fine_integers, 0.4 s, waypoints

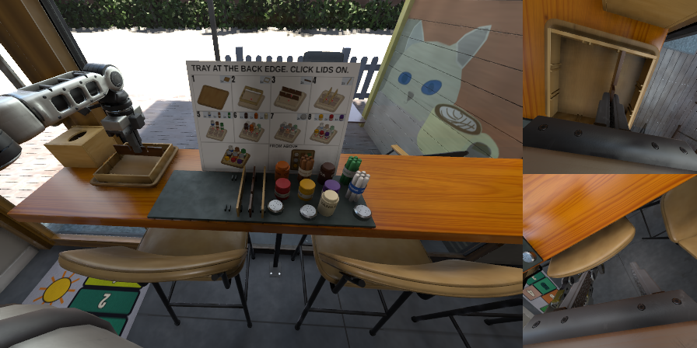R 422 -416 184, 0 0 -100, 0 -100 0, 70. L 483 548 55, -1 4 -100, 97 25 0, 4. Base. Head 17 43. Camera 119 24 407, 70 22 -68, 29 -96 0
42156,-41611,18379,-31408,35,29,7024,48291,54812,5456,-18992,-24577,-389,369,0,0,0,2988,7499

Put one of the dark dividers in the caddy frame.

42151,-41609,18380,-31409,35,29,7024,48199,55097,3848,-19192,-24842,-21,0,-4,0,2,2963,7498
